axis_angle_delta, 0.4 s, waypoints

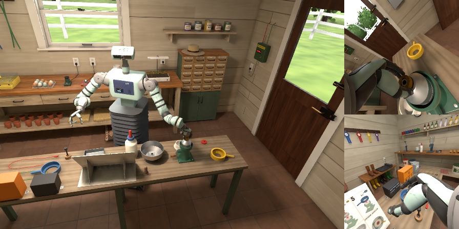R 500 -214 340, 59 50 -63, 65 -76 0, 37, tips 13 5 105, 13 73 106, 5 37 62. L 298 624 226, 0 0 -100, 61 -79 0, 38, tips 13 -14 105, 18 -64 106, 4 -65 105. Base. Camera 1594 705 1274, -83 -14 -54, -20 98 5

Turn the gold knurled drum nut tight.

right position: -0.1 0.0 0.0; rotation: 0.11 0.36 -0.93 0.6; gripper: 3.7; thumb: 0.0 0.0 0.0; index: 0.0 0.0 0.0; middle: 0.0 0.0 0.0
left position: -0.2 0.0 0.0; rotation: 0.03 0.13 -0.99 1.8; gripper: 2.8; thumb: 0.0 -0.4 0.0; index: 0.0 0.6 0.0; middle: 0.0 0.5 0.0
base: 0.0 0.0 0.0
